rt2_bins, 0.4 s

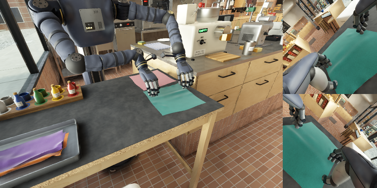R 491 116 35, 11 -3 -99, 99 -10 11, 49, tips 15 14 125, 21 78 126, 4 78 125, -13 80 122, -28 82 109. L 544 302 35, 11 -3 -99, -88 46 -11, 49, tips 15 -15 124, 21 -78 125, 4 -80 125, -13 -80 122, -28 -82 110. Base. Camera 1002 -326 422, -70 50 -51, 61 79 -6

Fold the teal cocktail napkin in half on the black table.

0 154 119 127 130 135 128 127 128 127 128 128 130 128 128 128 128 128 128 128 128 127 128 157 120 126 130 134 128 126 128 128 128 128 127 128 128 129 128 128 129 128 128 129 128 128 128 128
